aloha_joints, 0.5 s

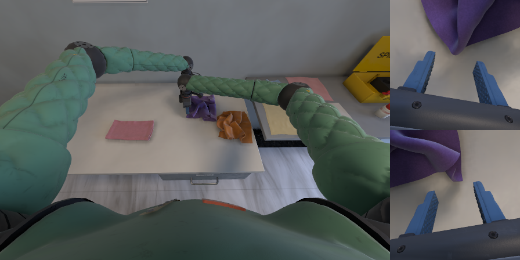R joints 67 21 -90 90 68 -82 156, 761 50 881, 0 0 -100, -100 -8 0, 50. L joints 83 18 -112 67 93 -65 -65, 926 52 884, 0 0 -100, -90 43 0, 54. Torso joints 832. Base. Head 0 56. Camera 140 0 1577, 55 0 -84, 0 -100 0
[1.456, 0.312, -1.954, 1.171, 1.623, -1.134, -1.142, 0.49, 1.173, 0.367, -1.569, 1.567, 1.184, -1.428, 2.717, 0.46, 0.832, 0.000, 0.000, 0.000, -0.001, 0.979]

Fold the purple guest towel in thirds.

[1.456, 0.312, -1.954, 1.171, 1.623, -1.134, -1.142, 0.49, 1.123, 0.351, -1.574, 1.521, 1.144, -1.396, 2.750, 0.38, 0.831, 0.000, 0.000, 0.000, 0.000, 0.978]
